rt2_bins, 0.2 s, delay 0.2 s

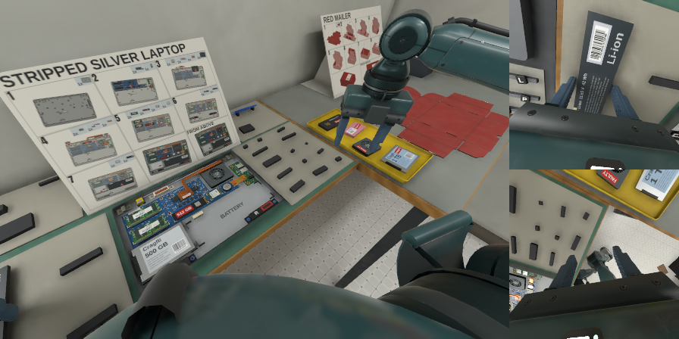R 369 -368 113, 0 1 -100, -58 -82 -1, 67. L 276 346 25, 0 0 -100, 31 -95 0, 65. Base. Head -20 46. Camera 105 -27 401, 66 -24 -72, -34 -94 0

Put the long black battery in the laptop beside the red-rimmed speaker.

0 128 128 128 128 128 128 100 128 128 128 128 128 128 148 128 128 128 128 128
